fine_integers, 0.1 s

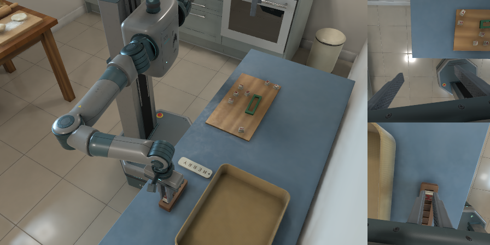R 392 -666 862, 0 1 -100, -99 13 0, 19. L 448 341 1113, 0 0 -100, 0 -100 0, 128. Base. Camera 678 -1167 1890, -26 62 -74, 93 37 -1
39211,-66609,86234,-20707,23544,30,1877,44796,34121,111251,-31411,-14,24,12800,0,0,0

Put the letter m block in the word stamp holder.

39263,-66599,85594,-20793,23469,46,992,44789,34121,111260,-31415,-14,20,12800,2,14,5
